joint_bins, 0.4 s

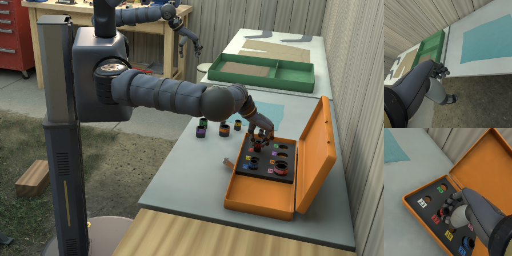R joints 94 40 -107 106 51 -66 86, 585 -148 54, 0 3 -100, 99 -10 0, 17, tips 15 29 125, 25 62 126, 6 60 125, -11 42 56, -22 42 51. L joints 68 101 -55 117 86 -65 23, 436 468 205, 0 0 -100, -100 -6 0, 60, tips 15 -9 124, 21 -84 126, 4 -85 125, -12 -85 122, -28 -87 109. Torso joints 615. Base. Camera 73 -1358 726, 19 88 -44, 98 -19 5

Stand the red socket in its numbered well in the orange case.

125 128 127 127 124 130 130 6 129 128 128 128 128 128 128 128 128 128 128 128 128 128 128 128 128 128 128 128 127 128 160 128 128 128 128 128 128 128 128 128 128 128 128 128 128 128 128 128 128 128
